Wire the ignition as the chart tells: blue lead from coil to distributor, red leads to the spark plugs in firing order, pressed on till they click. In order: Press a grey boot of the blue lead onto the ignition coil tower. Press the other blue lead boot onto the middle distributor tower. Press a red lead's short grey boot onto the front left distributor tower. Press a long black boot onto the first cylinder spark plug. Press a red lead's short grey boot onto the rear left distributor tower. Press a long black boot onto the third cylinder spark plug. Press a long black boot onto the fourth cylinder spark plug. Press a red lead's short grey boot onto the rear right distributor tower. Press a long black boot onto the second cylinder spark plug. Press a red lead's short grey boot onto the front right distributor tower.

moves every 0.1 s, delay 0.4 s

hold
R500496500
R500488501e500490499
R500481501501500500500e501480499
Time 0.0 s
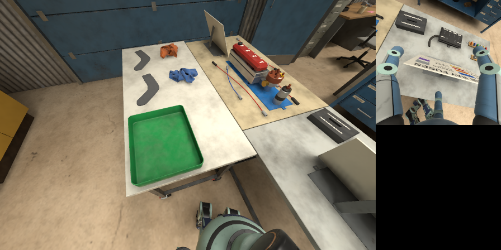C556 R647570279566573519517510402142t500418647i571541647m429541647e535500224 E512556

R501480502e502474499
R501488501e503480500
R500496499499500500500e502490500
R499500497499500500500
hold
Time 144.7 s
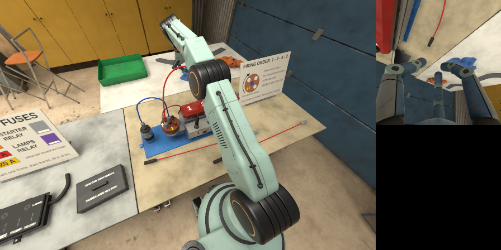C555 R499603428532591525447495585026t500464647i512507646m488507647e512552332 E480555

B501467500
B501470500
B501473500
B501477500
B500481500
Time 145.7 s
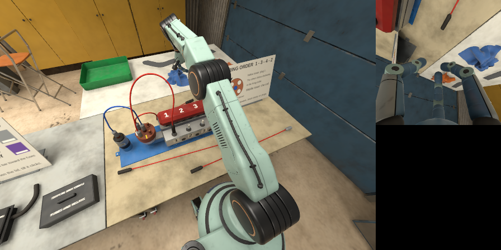C555 R498603428532591525447495585026t500464647i512507646m488507647e511552331 E480555

hold
hold
R500502500
R499511501
R497522502
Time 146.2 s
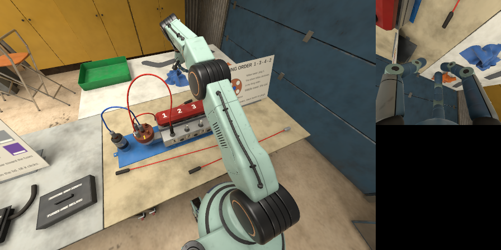C555 R499603428532591525447495585026t500464647i512507646m488507647e512552332 E480555

R496532502499499500500
R495538502
R495545502500499500500
R495549501500498500500
R495549499
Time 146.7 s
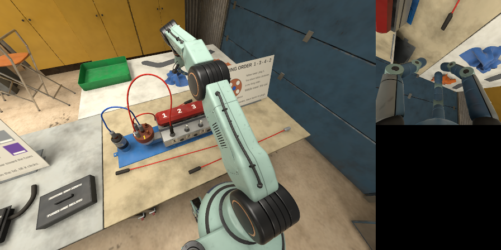C555 R498612428532591525447495585026t500464647i512507646m488507647e511554332 E480555

R494549498501498500500
R495543498
R496537498
R497530498500499500500
R497523498501498500500
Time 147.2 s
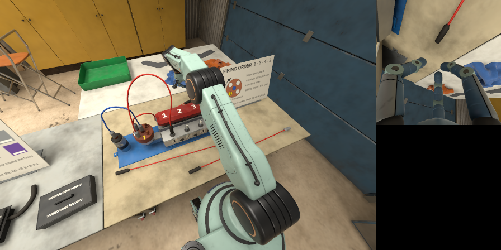C555 R495638428532591526445496583026t500464647i512507646m488507647e509561334 E480555

R498512498
R500504499
hold
hold
R500500500
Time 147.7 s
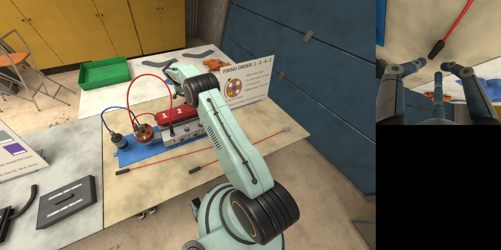C555 R493653427531591527443495582026t500464647i512507646m488507647e507566335 E480555

hold
R500503500500501500500
R499516500500504500500
R498529499500506500500
R499527499500505500500
R500519499
R501513499
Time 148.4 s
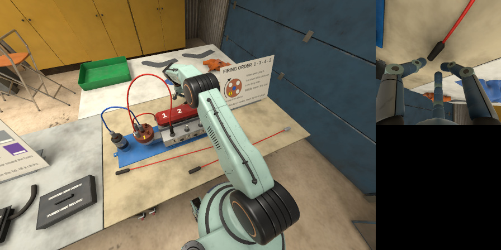C555 R493654427531591527444495583026t500464647i512507646m488507647e507568336 E480555

R501509499
hold
hold
R500503500t500501500i503501502
Ri504501503
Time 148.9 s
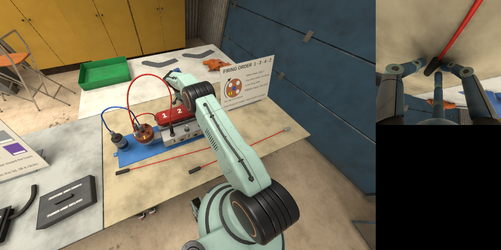C555 R493666426533591525449495586026t500464647i511507646m488507647e506575337 E480555

Rt500511500i493495499m508495498
Rt500513502i485490491m514492492
Rt500510502i487491491
Rt500507501
Rt500506500i490494493
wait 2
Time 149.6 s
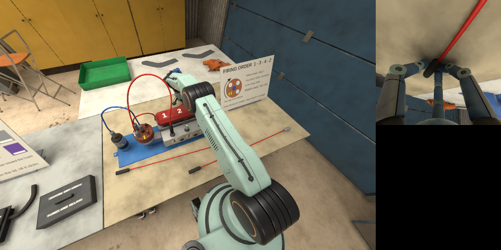C555 R493666426533591525449495586011t500472648i505503645m494503645e506575338 E480555

hold
hold
hold
hold
hold
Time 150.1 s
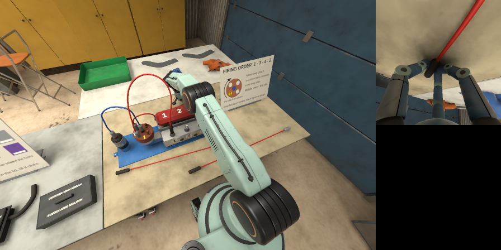C555 R493665426533591525449495586011t500472650i505502644m494503644e505576338 E480555

R501503501
R501502501
hold
hold
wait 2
Rt500514497i491495494
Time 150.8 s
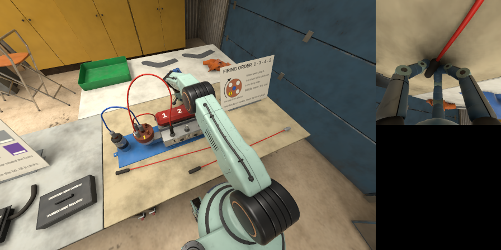C555 R493665426533591525449495586011t500472650i505502644m494502644e506575337 E480555

Rt500525492i492496494
hold
Ri491494493
Ri487488489
Rt500518493
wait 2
